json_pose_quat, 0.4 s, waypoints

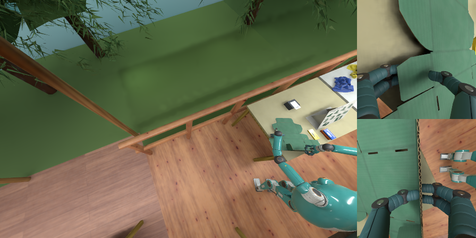R 472 -46 120, 2 0 -100, -100 1 -2, 0, tips 0 -2 128, 12 13 130, -12 13 130. L 663 147 28, 14 -55 -82, -8 -84 54, 42, tips 0 30 130, 12 -29 130, -12 -28 130. Base. Camera 213 1305 1616, 38 8 -92, 5 -100 -7
{"right": {"position": [0.472, -0.046, 0.120], "rotation": [0.008, -0.704, 0.710, -0.006], "gripper": 0.000, "thumb": [0.000, -0.002, 0.128], "index": [0.012, 0.013, 0.130], "middle": [-0.012, 0.013, 0.130]}, "left": {"position": [0.663, 0.147, 0.028], "rotation": [0.286, 0.955, -0.017, 0.079], "gripper": 0.042, "thumb": [0.000, 0.030, 0.130], "index": [0.012, -0.029, 0.130], "middle": [-0.012, -0.028, 0.130]}, "base": [0.000, 0.000, 0.000]}

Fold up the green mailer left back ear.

{"right": {"position": [0.471, -0.046, 0.056], "rotation": [0.007, -0.704, 0.711, -0.005], "thumb": [0.000, 0.008, 0.120], "index": [0.012, 0.004, 0.125], "middle": [-0.012, 0.005, 0.125]}, "left": {"position": [0.663, 0.146, 0.028]}}
